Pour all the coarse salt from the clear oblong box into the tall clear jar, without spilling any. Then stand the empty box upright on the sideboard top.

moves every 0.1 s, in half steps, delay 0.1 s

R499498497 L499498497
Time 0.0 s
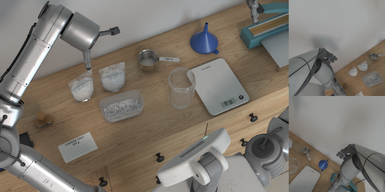C559 R570791504500600500458500591104t509490633i525612635m507613635r489613631e641798461 L449777455500600500542500409104t509510633i525388635m506387635r489387631e406761372

L504508500
L513524504498500504500
L527546513498502508500
L540566522497504510500
L549580527497504510500
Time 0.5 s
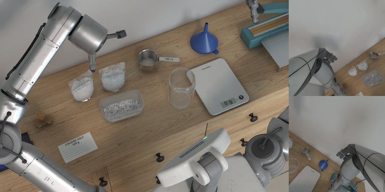C559 R570791504500600500458500591104t509490633i525612635m507613635r489613631e641798461 L454786458495600499541501409104t509510633i525388635m506387635r489387631e408762377

L551588528496502512500
L549594527496502512500
L549596527496504512500
L546596525496504512500e532516561
L544598524494504513500
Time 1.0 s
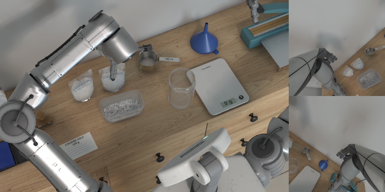C559 R570791504500600500458500591104t509490633i525612635m507613635r489613631e641798461 L467811465484599495538501408104t509510633i525388635m506387635r489387631e414766392

L540600522494504513500
L537600520496504512500
L533602519496504512500
L528604516496504512500
L522606513496504512500
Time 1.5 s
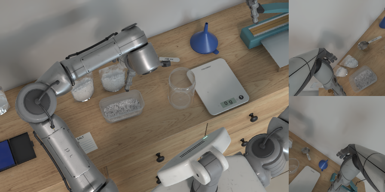C559 R570791504500600500458500591104t509490633i525612635m507613635r489613631e641798461 L475835471474596491535501406104t509510633i525388635m506387635r489387631e422772405

L517608511496504512500
L508606506496502512500
L499598502496502512500
L492580498496504509500
L491556496497504505500
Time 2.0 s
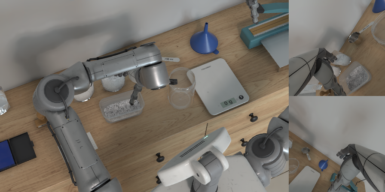C559 R570791504500600500458500591104t509490633i525612635m507613635r489613631e641798461 L477864473463592487532500405104t509510633i525388635m506387635r489387631e431785419

L492530494
L496512496
hold
hold
hold
hold
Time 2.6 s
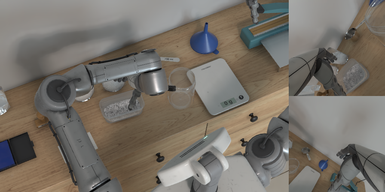C559 R570791504500600500458500591104t509490633i525612635m507613635r489613631e641798461 L476868473462592487531500405104t509510633i525388635m506387635r489387631e431788420

hold
L498496495
hold
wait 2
L494516495
L488534492
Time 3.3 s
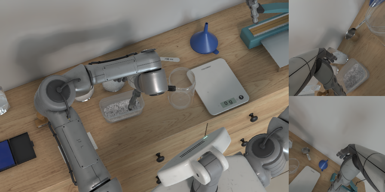C559 R570791504500600500458500591104t509490633i525612635m507613635r489613631e641798461 L476869473462592487532500405104t509510633i525388635m506387635r489387631e430788420

L484548492500498500500
L486548493
L487546491
L487540494
L487534494
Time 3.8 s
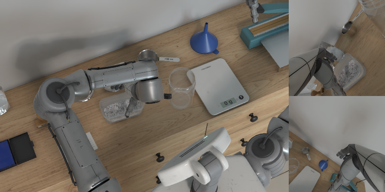C559 R570791504500600500458500591104t509490633i525612635m507613635r489613631e641798461 L472881471462592487532500405104t509510633i525388635m506387635r489387631e428795421

L489526495
L494514495
hold
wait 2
Lt500497501i500503501m500503500r500504500
Lt501495501i500505501m500505500r500505500
